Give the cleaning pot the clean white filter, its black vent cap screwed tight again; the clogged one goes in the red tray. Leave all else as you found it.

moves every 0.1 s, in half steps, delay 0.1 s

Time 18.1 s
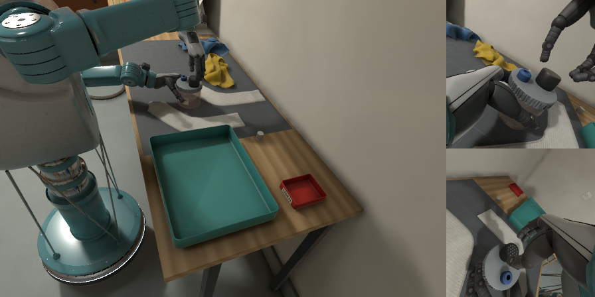C544 R487611459500600500542500409049t515515624i521579625m504579625e478547412 L482637462582537456453500412086t514505625i521405625m504403625e359628464

R496508503
R499502502500502500500
hold
hold
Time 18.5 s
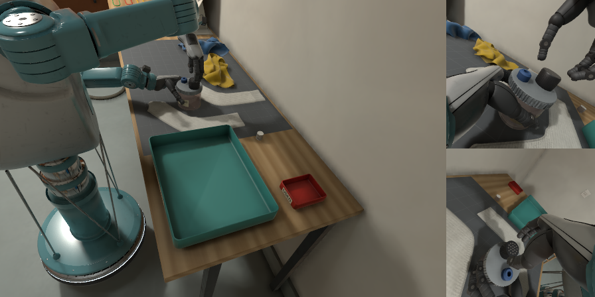C544 R487612459500600500541500409049t515515624i521579625m504579625e478549413 L482638462582537456453500412086t515505625i521405625m504403625e359628464

hold
R503506499
R505512498e504514496
R504518497e505524498
R501520498e504522497
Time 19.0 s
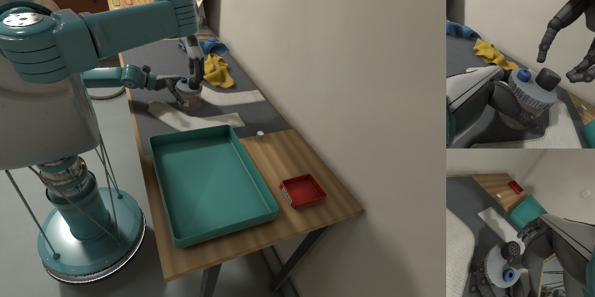C544 R487615459500600500541500409049t515515624i521579625m504579625e478551413 L482638462582538456453500412086t515505625i521405625m504403625e359629464

R500522500e501522498
R500520500e500520500
R498516499e501518498
R500510500e501514498
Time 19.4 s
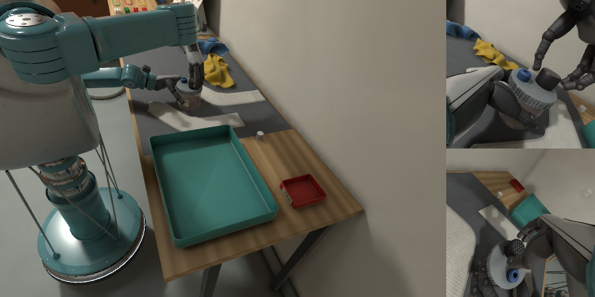C544 R487619459500600500541500409049t515515624i521579625m504579625e478556412 L482638462582538456453500412086t515505625i521405625m504403625e359629464

Re501510498
hold
hold
R499500502500498500500t500503500i500497500m500497500 L499500502t501464502i500528500
R501500503t500509500i500492500m500492500 L499502502
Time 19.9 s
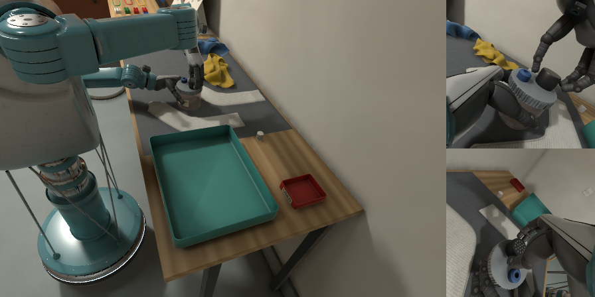C544 R487619459500600500542500409049t515515624i521579625m504579625e478557412 L482638462582538456453500412086t515505625i521405625m504403625e359629464

R501498503500498500500t500512500i500488500m500488500
R500498500500496500500t500508500i500492500m500492500 L498504499
R500500500500488500500t500506499i500498499m500501499
R500500500500480500500t501519495i499491497m500498498
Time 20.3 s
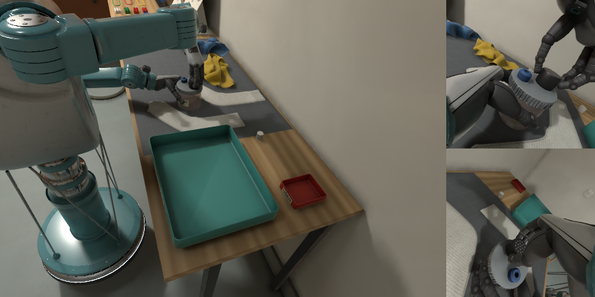C544 R487619459500600500544500410036t515520625i521571626m504571626e479557412 L482638462582537456453500412086t516505625i522405625m504403625e359629464

R500500500500468500500t502532489i499482494m500494497e514502485
R501500498500456500500t502532489i499480494m500492497
R501498498500440500500t501533488i500476493m501488497 L500502500
R503498499501428498500t499533488 L500502500500502500500
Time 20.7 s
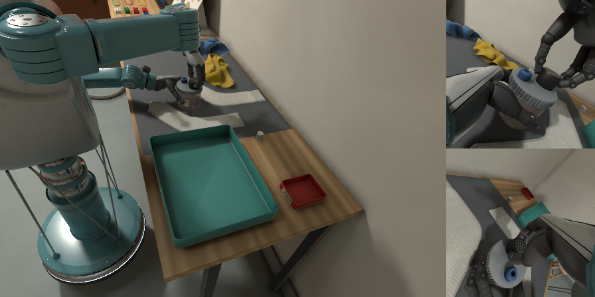C544 R487619459500600500566500425033t520523624i520572625m503570624e482556408 L482638462582538457453500412086t517505625i522405625m504404625e359629463

R502498501501412498500t496533488m501490498
R502498501500398500500m501491497
R502500501500392500500e542466434
R503500499500392500500 Lt498464501
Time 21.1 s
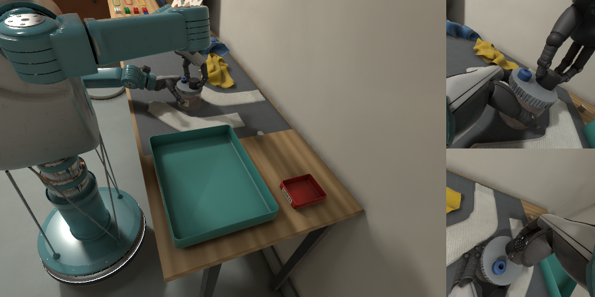C544 R487619459500600500598500481033t515523624i521570625m504571625e490550398 L482638462582538456453500412086t517505625i522405625m505404625e359629464

R501500498499394502500
R501500498499394502500e536478415
R503500499500394500500
R504500497500394500500
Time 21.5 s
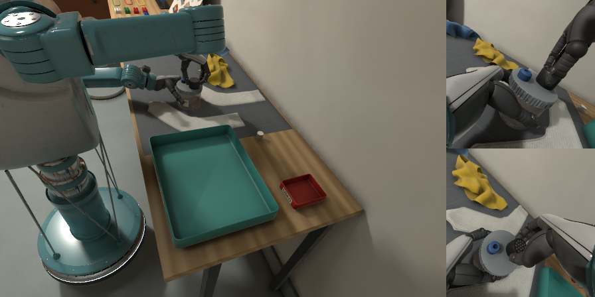C544 R487619459500600500584500554033t514522624i522570625m505571625e497546381 L482638462581538456452500412085t517505625i522405625m504404625e359628464

R504500497500394500500t504534487i499479493m500489496e518488429
R504500497499398502500
R504500497501414503500e503472468 Lt497465501i499528499
R504500500502430501500
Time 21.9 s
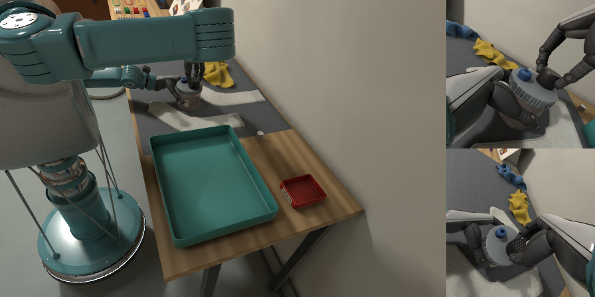C544 R486619459500600499519501598033t514523624i522570625m505571625e499542370 L482638462582538456452500412085t516505625i522405625m505404625e359629464

R504500500502440501500
R505500503500442500500e505526489
R505500503500440500500e510570489
R504500502500436500500e507590495
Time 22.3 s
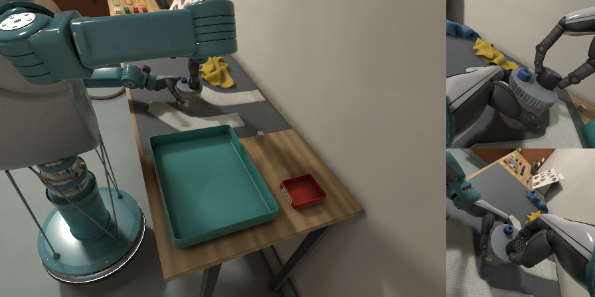C544 R486619459501600500476501597033t515522624i522570625m505571625e500547369 L482638462582538456453500412085t516505625i522405625m504404625e359628464

R504500502502430501500e500590509
R504500500499416502500
R504500500499402502500
R504500502500396500500
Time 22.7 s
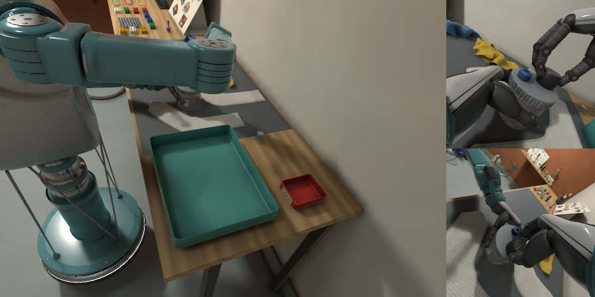C544 R487619458500600500426501567033t515523624i522570625m505571625e499561375 L482638462582538456453500412085t516505625i522405625m504404625e359628464

R502500501500394500500 Lt496465501
R501500503500392500500
R501500503499396502500e438490617
R501498503500414500500
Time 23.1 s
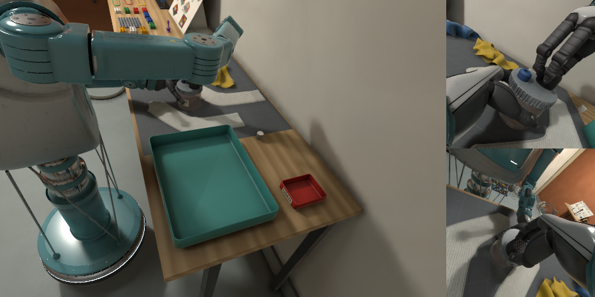C544 R487619458500600501400500506033t515523624i522570625m505571625e490563397 L482638462582538456453500412085t516505625i522405625m504404625e359628464

R499498502498438499500
R499498502498466499500t504534488i498478493m500489497
hold
hold
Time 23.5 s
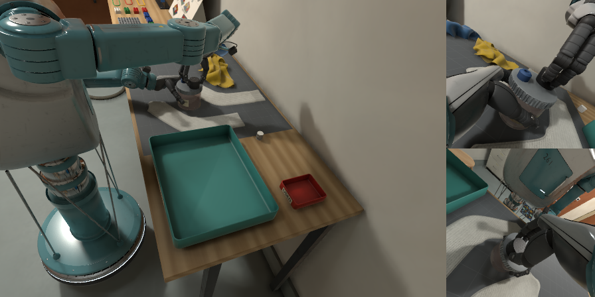C544 R487619459500600500405500469033t515523624i522570625m505571625e483562406 L482638462582538456453500412085t515505625i522405625m504404625e359628464

R499500502500498500500
hold
hold
hold
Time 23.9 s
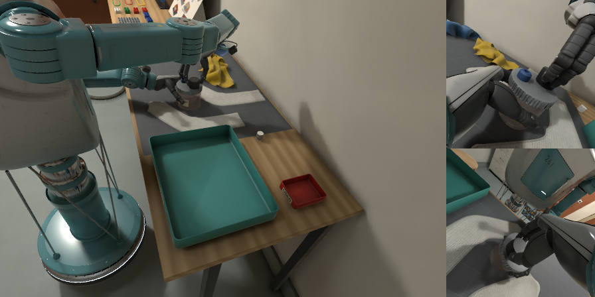C544 R487619459500600500405500468033t516523624i522570625m504571625e483562407 L482638462582538456453500412085t515505625i522405625m504404625e359628464

R500498500t502518495i499489497m500494498
Rt500501500i500499500m500499500
Rt500499500i500501500m500501500
R499498502500508500500t500499500i500501500m500502500
R499500502501546498500t500499500i500502500m500502500
R500500500501586498500t500498500i500502500m500503500e566500410
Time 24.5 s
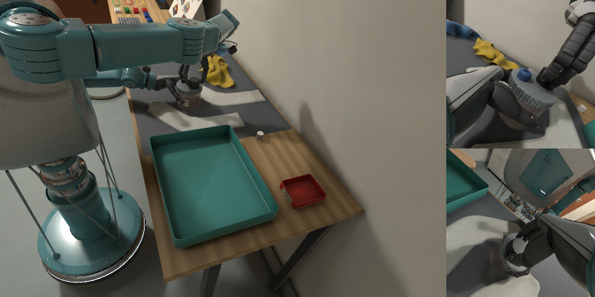C544 R487618459500600500402500480038t516520624i522573626m504573625e486562403 L482638462581537456452500412085t515505625i522405625m504404625e359628464

R502500496500606500500t500492500i500507500m500507500
R501500498501610503500t500494500i499507500m500505500
R499500502502612501500t500496500e544492388
R500500500502610501500i499501500
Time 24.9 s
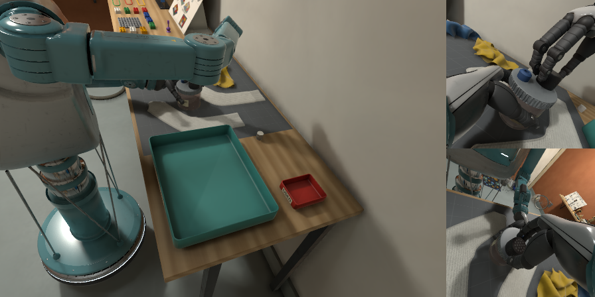C544 R487618459501600499416501555051t515514624i521580626m504579625e498562380 L482638462581538456452500412085t515505625i522405625m504404625e359628464

R498500499502600501500t500501500i500499500e521464423
R498502499502588501500i500498500e513450448
R500500500502578501500
R500500500501572503500
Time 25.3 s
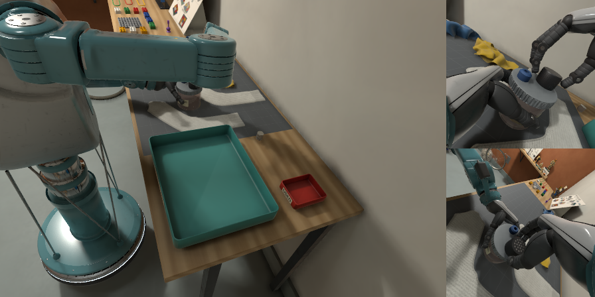C544 R487619459501600499467501594049t515515624i521579626m504579625e501552368 L482638462581538456452500412085t515505625i522405625m504404625e359629465

R497500501501568503500
R497500501499568502500e501502494
R500500500500578500500e502534496
R504500502501592498500
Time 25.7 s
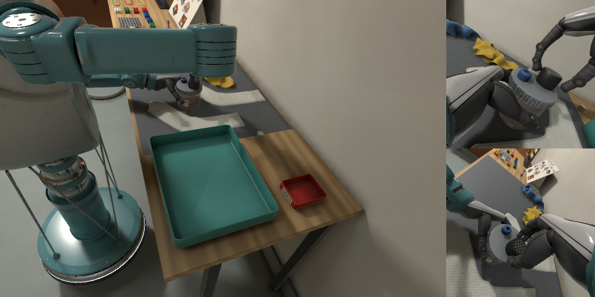C544 R486619458500600499518501598049t515515624i521579626m504579625e501551367 L482638462581538456452500412085t515505625i522405625m504404625e359628464

R504498504503600499500
R502498505503606499500
R504500502501610498500e479514581
R502500501500612500500
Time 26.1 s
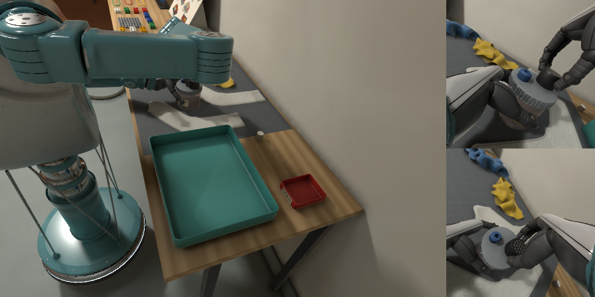C544 R487618459500600500580500560049t515515624i521579626m504579625e498556378 L482638462581538456452500412085t515505625i522405625m504404625e359628464

R502500501500612500500e464516594
R500502500498612499500e457508593
R500502500498612499500e452490590
R500500500497610501500e450476585
